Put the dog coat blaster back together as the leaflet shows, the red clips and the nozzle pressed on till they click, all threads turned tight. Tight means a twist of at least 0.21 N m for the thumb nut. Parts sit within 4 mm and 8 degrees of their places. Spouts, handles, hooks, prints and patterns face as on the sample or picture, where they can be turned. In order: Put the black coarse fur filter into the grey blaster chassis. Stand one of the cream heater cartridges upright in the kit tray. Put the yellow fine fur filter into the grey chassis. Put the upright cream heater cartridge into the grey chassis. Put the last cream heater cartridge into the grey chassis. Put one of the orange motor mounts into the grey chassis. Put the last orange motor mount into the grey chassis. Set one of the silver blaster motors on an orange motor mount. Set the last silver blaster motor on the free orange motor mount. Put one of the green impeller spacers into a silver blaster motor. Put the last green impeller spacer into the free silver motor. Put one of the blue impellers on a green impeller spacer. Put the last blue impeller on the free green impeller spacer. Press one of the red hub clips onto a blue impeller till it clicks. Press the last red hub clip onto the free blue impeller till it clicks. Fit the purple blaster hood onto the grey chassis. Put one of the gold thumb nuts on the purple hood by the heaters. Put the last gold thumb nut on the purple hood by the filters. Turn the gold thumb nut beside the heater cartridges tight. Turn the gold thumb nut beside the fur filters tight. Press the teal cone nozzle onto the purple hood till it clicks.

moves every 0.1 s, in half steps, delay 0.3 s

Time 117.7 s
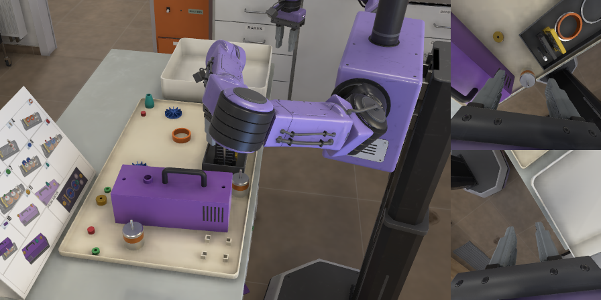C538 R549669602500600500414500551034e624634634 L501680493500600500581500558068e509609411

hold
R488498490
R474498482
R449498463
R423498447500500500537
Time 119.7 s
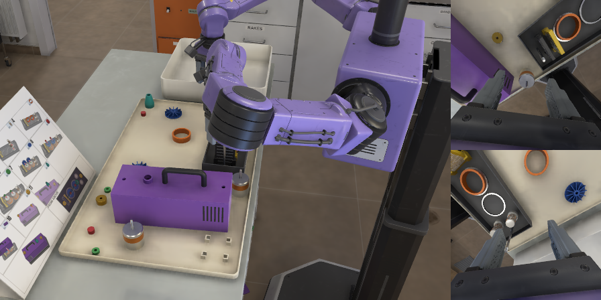C538 R488685557501600500414501551071e553617609 L502680494500600500581500558068e508609412

R421596445
R437574455
R457552469
R478526486
R492512496
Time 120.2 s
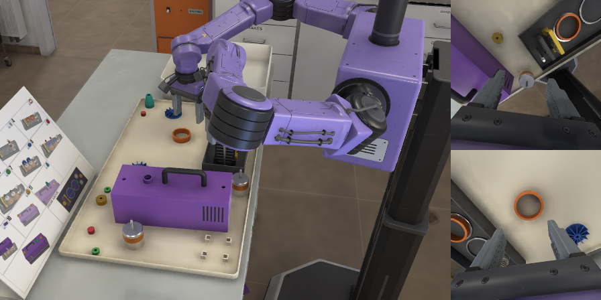C538 R472706545501600500414501551071e539631591 L501680494500600500581500558068e508609412

hold
hold
hold
R498512498 L490488490
R498526498 L478476476500502500500
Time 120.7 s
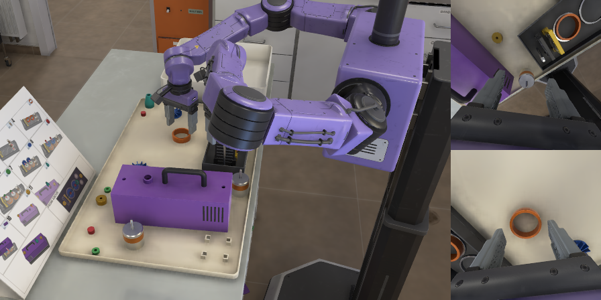C538 R469709543500600500414500551071e538633587 L502680494500600500581500558068e508609412

R498538498 L457470453500504500500
R500540498 L439474431500506500493
R500528498 L422484413500508500500
R500514498500500500481 L410492400500508500500
L406498394500510500500
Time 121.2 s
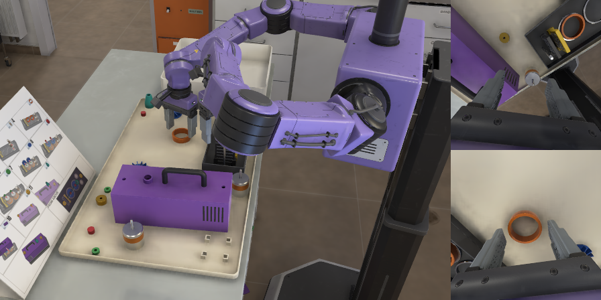C538 R469714543500600500414500551071e537636586 L496676488500600500583500556061e512609406

L404500392498510500500
L404500392498510500500
L402502392498508502500
L404512394498508502500
R500498500 L406526396498508502500
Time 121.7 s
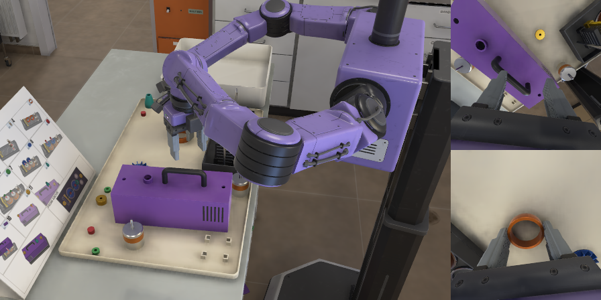C538 R469716543500600500414500551056e537637585 L477675466501600501586499551061e520615394

R500488500 L412550402498510500500
R502472500 L418572410498508500500
R512448500 L431588425498506502500
R526432500 L445594439498504502500
R556432501 L465576459500504502500
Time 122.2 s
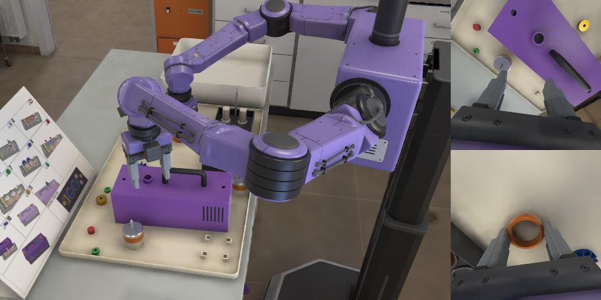C538 R469714543500600500414500551056e537636586 L458682445501600500589499545061e522619392

R584448502 L480552478
R612470502 L492526492
R628486502
R632496502
R626502500e547498567
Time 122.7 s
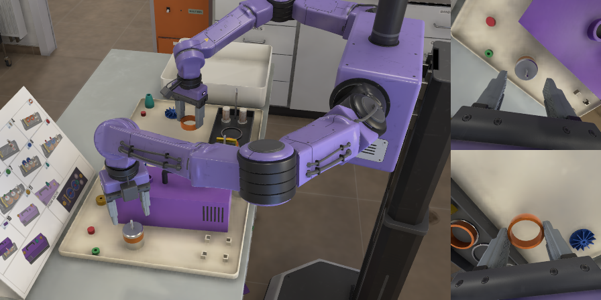C538 R480703543499600500414499551056e542627597 L450696436501600500590499543061e519622393

R604512500e537508551
R580522499e525514534
R546530501e512514516
R524530500e504512506
R508522500
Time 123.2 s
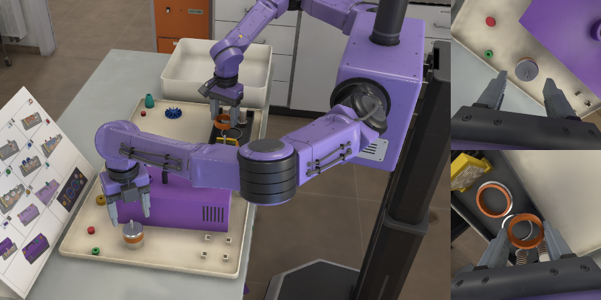C538 R504703543499600500414500551056e551626610 L450696436500600500590500543061e519622393

R502512500
hold
hold
hold
R500510500
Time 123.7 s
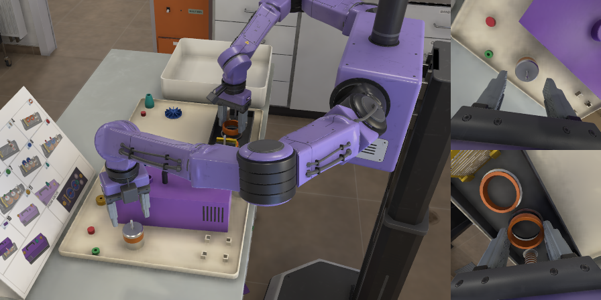C538 R507707543500600500414500551056e551628610 L450696436500600500590500543061e519622393

R500520500
R500528500
R500526502
R500518502
hold
hold
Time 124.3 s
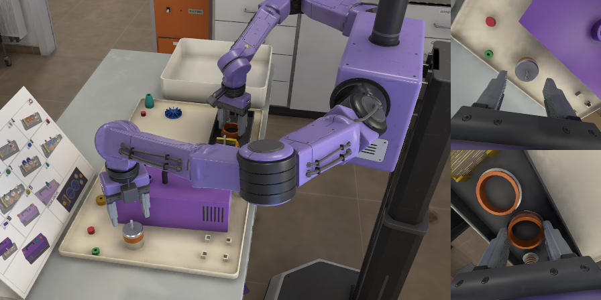C538 R507711543500600500414500551056e551630610 L450696436500600500590500543061e519622393

hold
R500504500500500500512 L502514502
L502528504
L504554504
R500498500 L502570504
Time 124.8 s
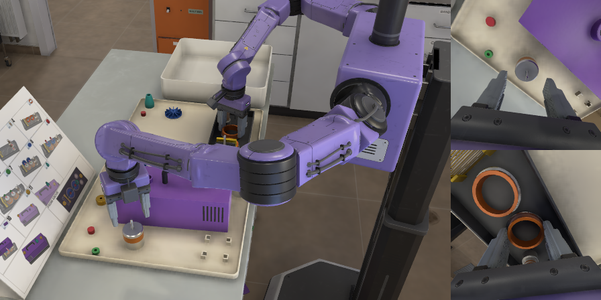C538 R507712543500600500414500551061e551630610 L450697436500600500590500543061e519622393

R502484500 L502572502
R500468500 L500558500
R500438500 L500534500
R498414502 L500514500500500502479
R494400510
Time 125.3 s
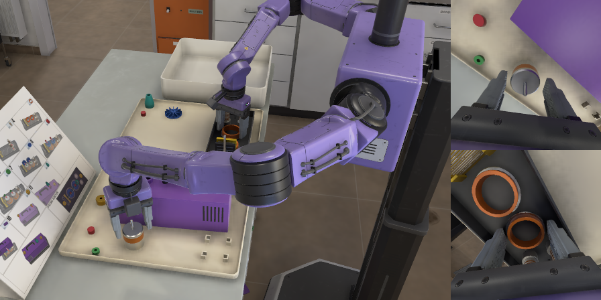C538 R507710543500600500414500551068e551630610 L450709437501600500590499543061e517625395

R484406524
R467430547 L502498500500500500500
R447458573 L502498500500500500492
R432482595
R424494609 L500496500
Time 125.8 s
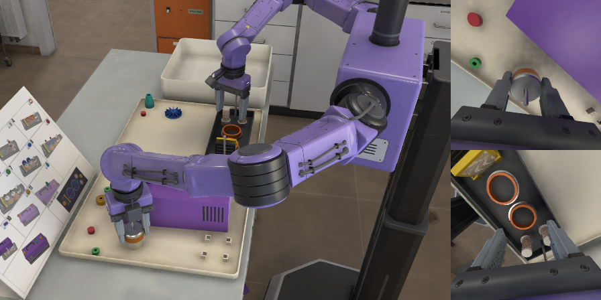C538 R505693546500600500414500551068e554620612 L450711437500600500590500543048e516626395

R418498615 L500484500
R418498615 L500466500
R424500607 L500432502
R434500595 L502404502
R453502569 L504374506
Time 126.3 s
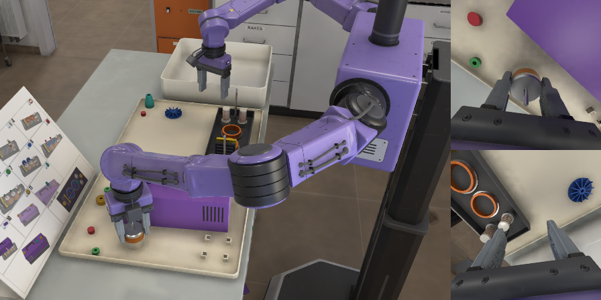C538 R489690568501600500414501551068e557620615 L450710437500600500590500543048e517625395

R469502545 L508360514
R486502522 L517358532
R494500510 L529366553
L543388577e496468514
L552408597e490466522
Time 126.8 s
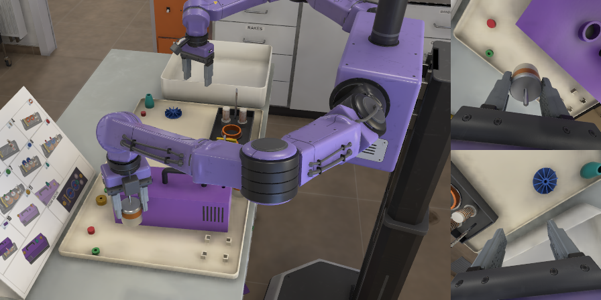C538 R479690582501600500414501551068e555621613 L451686439500600500590500543048e521619392

L562440615
L568464623
L572482629
L572492629
L572496629
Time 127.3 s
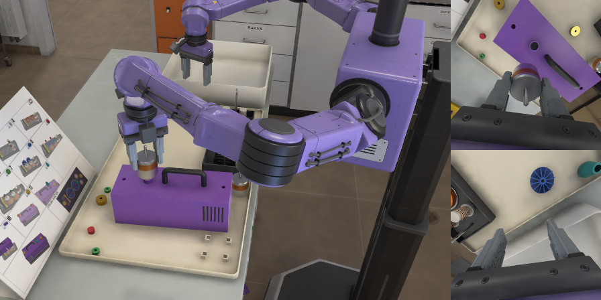C538 R478690582500600500414500551068e555621613 L462669458500600500590500543048e519612397

L572498629
L572498631
L572498631
L572498631
L572500629
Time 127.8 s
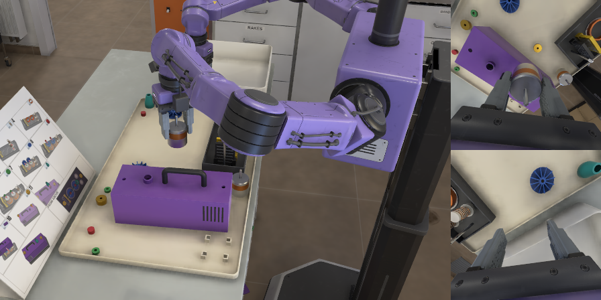C538 R478690582500600500414500551068e555621613 L476668485500600499590500543048e511606410

L570514627
L568530625
L564556617
L560574609
L554590599
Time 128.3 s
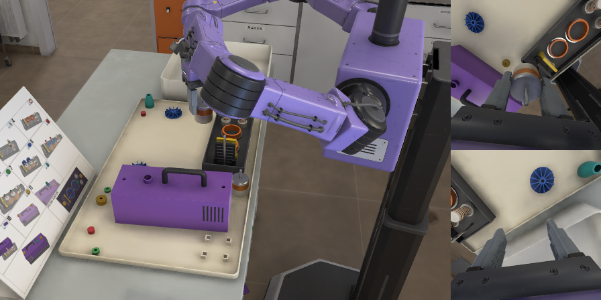C538 R478690582500600500414500551068e555621613 L491670512500600499590501543048e504603430

L552596595
L550598591
L546594585
L537576569
L525552548
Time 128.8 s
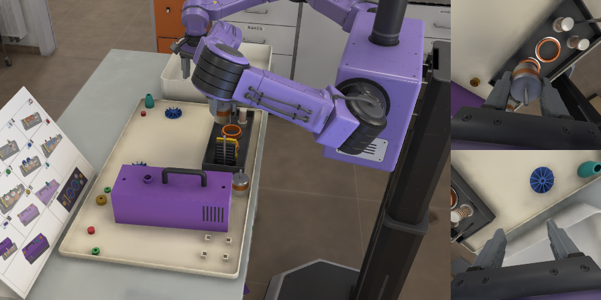C538 R478690582500600500414500551068e555621613 L501686531500600499590500543048e499608449

L514526524
L506510510
hold
hold
hold
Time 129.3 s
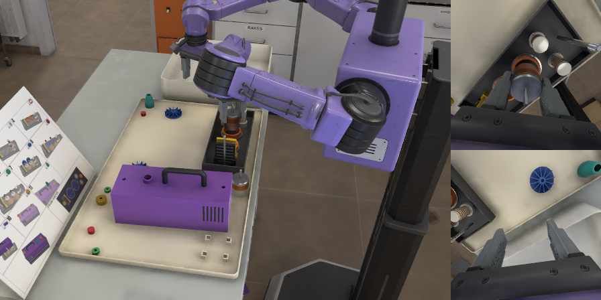C538 R478690583500600500414500551068e555621613 L507700543500600500590500543048e499617464

L502506502
L502516502
L502526502
L500530500
L500530500
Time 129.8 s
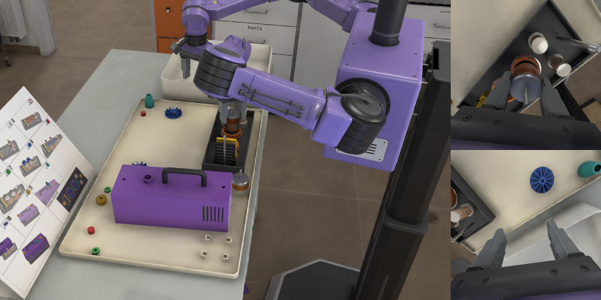C538 R478690583500600500414500551068e555621613 L507701543500600500590500543048e499618465

L500528500
L500518500
hold
hold
L502502498500500500512
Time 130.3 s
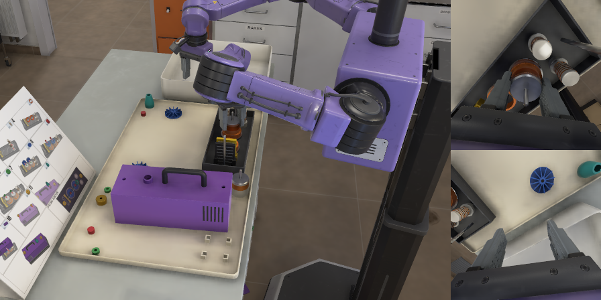C538 R478690583500600500414500551068e555621613 L507707544500600500590500543048e498622466

hold
hold
L500500500
L500498500
L500486500
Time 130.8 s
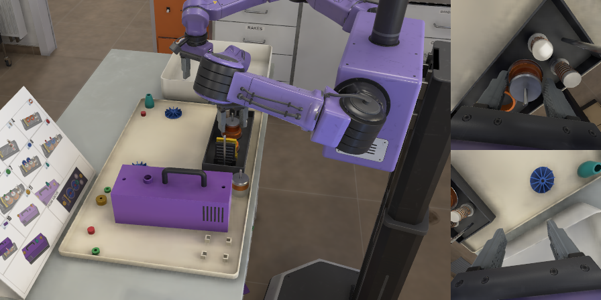C538 R478690582500600500414500551068e555621613 L507708543500600500590500543060e498622466

L500470500
L500438500
L498412500
L496386494
L490380484498502500500
L477390462498506500500
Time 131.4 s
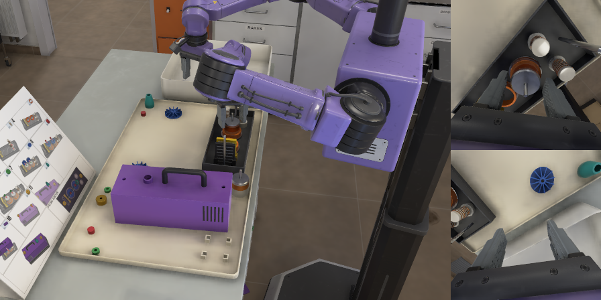C538 R478690583500600500414500551068e555621613 L507699544500600500590500543060e499617464

L459412439500510500500
L440446415500514498500
R500498496 L428472397500516498500
R504486486 L420492387498518500500
R511472470 L420498383498518500472
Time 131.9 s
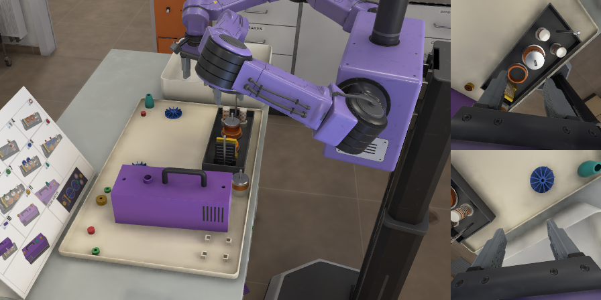C538 R479690583500600500414500551068e555621613 L501678535500600500592500539060e500607452

R521458440 L420500383498518500500
R532454413 L420500383498518500500
R538464387 L420500383500518500500
R542480373500500500493 L418500382500518500500
R546494367 L418502382500518500500
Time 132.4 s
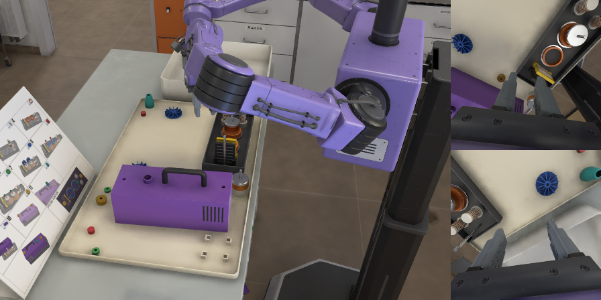C538 R481685575500600500414500551068e555618612 L485677511500600500596500526032e502607430

R547500365 L418502382498518502500
R548502367e465504457 L420502383498518502500
R547500365 L418500384498518502500
R549500365 L418500384498518500500
R547500363 L418500384498518500500
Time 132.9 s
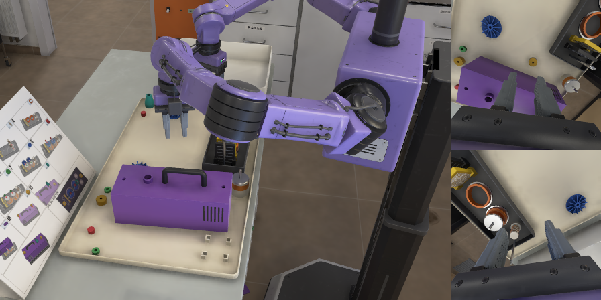C538 R491682547500600500414499551061e550615605 L468677486500600500599500513032e507609413

R547500365 L420502383498518500500
R549500365 L420508385498518500500
R549498365 L422524389498516500500
R549500365 L426544393500516502500
R544500367 L432568401500514502500
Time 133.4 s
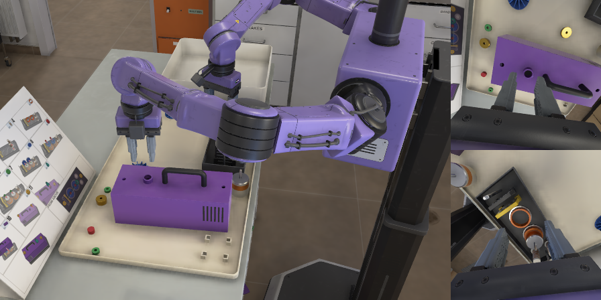C538 R500682521500600500414500551061e543616594 L453678464501600500600499501032e511611406

R544504373 L436584407500514502500
R538514389 L442596415498514500500
R532530413 L445602423498512500500
R519554444 L453604437498510502500
R511570472 L463600451500508502500
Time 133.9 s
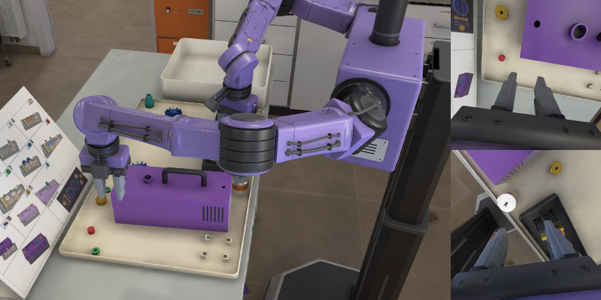C538 R510683491500600501414500551061e536617570 L437691441501600500599499489032e510618404

R504568490 L477580472
R502550498 L488556486
R502526500 L496528498
hold
hold
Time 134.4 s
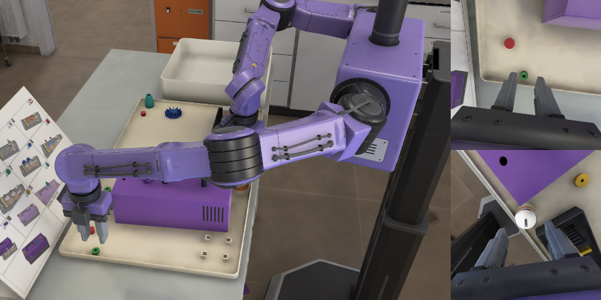C538 R513695484500600500414500551061e534624563 L429710430501600500599499484032e505627409

L500500502
hold
R498502500
R500512502
R500528502
R500552502
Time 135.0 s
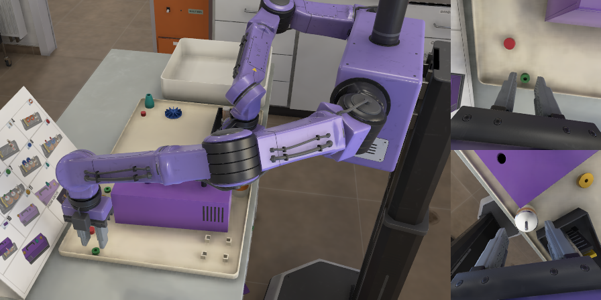C538 R513696484500600500414500551061e534625563 L429712430500600500599500484032e505628409

R500570502
R500572502
R500558502
R500534500
hold
